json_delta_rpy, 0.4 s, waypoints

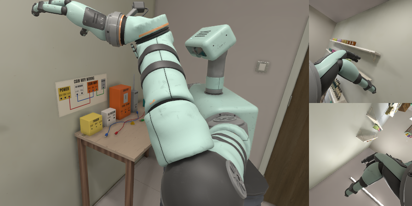R 337 -361 613, 32 -9 94, 62 77 -14, 61, tips 13 -11 103, 13 89 104, 5 37 62. L 472 213 664, 77 -61 -19, -63 -68 -38, 81, tips 13 10 103, 18 -89 104, 3 -89 105. Base. Camera 283 644 641, -5 -94 -33, -100 3 7

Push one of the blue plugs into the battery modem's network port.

{"right": {"position": {"x": 58.7, "y": -129.4, "z": -128.8}, "rotation": {"roll": 75.5, "pitch": 2.3, "yaw": 17.9}, "thumb": {"thumb_x": -0.2, "thumb_y": 0.3, "thumb_z": 0.1}, "index": {"index_x": 0.7, "index_y": 0.1, "index_z": 0.4}, "middle": {"middle_x": 0.1, "middle_y": -0.1, "middle_z": 0.4}}, "left": {"position": {"x": 0.1, "y": 0.0, "z": 0.5}}}
